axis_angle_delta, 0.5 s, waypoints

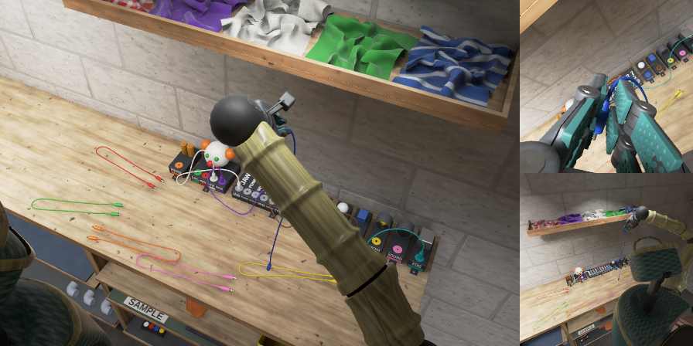R 596 -331 1551, 72 -8 -69, -62 -54 -57, 11. Camera -117 -545 2249, 63 22 -75, 33 -95 0

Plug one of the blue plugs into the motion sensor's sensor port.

position: 0.1 0.1 0.1; gripper: 0.0
